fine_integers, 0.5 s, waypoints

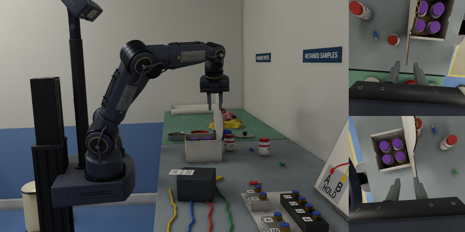R 507 -142 245, 9 31 -95, 96 -26 1, 30. L 573 120 238, -1 -7 -100, -99 14 0, 30. Base. Camera 142 -1490 429, 14 98 -15, 99 -15 -4
50718,-14196,24529,-23190,-17751,-3975,3003,57295,11965,23805,20233,-23329,662,3021,0,0,0

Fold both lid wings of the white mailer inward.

53410,-16139,23575,-21958,-19083,-3483,3003,57308,12038,23786,20294,-23234,747,3021,7,54,0
